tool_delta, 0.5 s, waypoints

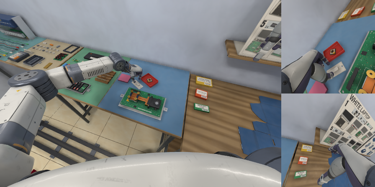R 416 196 325, 0 100 0, 73 0 68, 96, tips 15 -12 123, 21 106 124, 4 106 125, -13 107 122, -28 104 102. L -25 511 491, 2 100 2, -76 3 -65, 15, tips 15 -26 125, 15 -68 126, 6 -43 74, -10 -41 66, -21 -39 60. Base. Head -5 54. Camera 563, 0 81 59, 100 0 0

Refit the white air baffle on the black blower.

R500500500 L500501534501501500501t500499500i499501500m500500500r500500500l500500500 B500500500
